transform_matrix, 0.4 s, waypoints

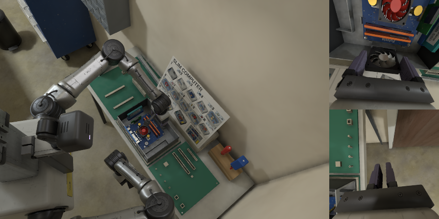R 323 -67 99, 31 -48 -82, -84 -54 0, 13. L 522 243 112, 0 0 -100, -42 91 0, 79. Base. Camera 359 -243 1254, 16 42 -90, 98 -20 8
right matrix: 0.445 -0.839 0.312 0.323 -0.686 -0.544 -0.483 -0.067 0.575 0.001 -0.818 0.099; gripper: 0.013
left matrix: -0.906 -0.423 -0.001 0.522 -0.423 0.906 0.001 0.243 0.001 0.001 -1.000 0.112; gripper: 0.079
base: 0.000 0.000 0.000

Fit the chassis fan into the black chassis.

right matrix: 0.445 -0.839 0.312 0.323 -0.686 -0.543 -0.484 -0.067 0.575 0.001 -0.818 0.099
left matrix: -0.897 -0.427 0.115 0.516 -0.424 0.904 0.056 0.241 -0.128 0.001 -0.992 0.108; gripper: 0.072
